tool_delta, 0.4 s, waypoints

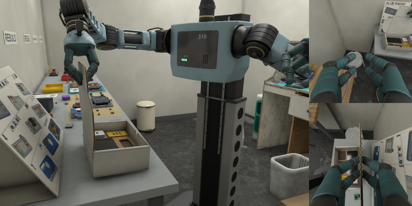R -194 98 631, 17 87 -47, -93 -1 -37, 0, tips 18 -6 130, 19 6 130, -19 6 130, -19 -6 130. L 312 71 509, -72 57 -39, -48 0 88, 20, tips 19 18 131, 19 -18 131, -19 -18 131, -19 18 131. Base. Camera 1166, 0 26 97, 100 0 0

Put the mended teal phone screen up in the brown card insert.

R495506508500500500500t500515492i500474482m500473482r500525484 L500500500500500500499t500500499i500500500m500500500r500500500 B500500500
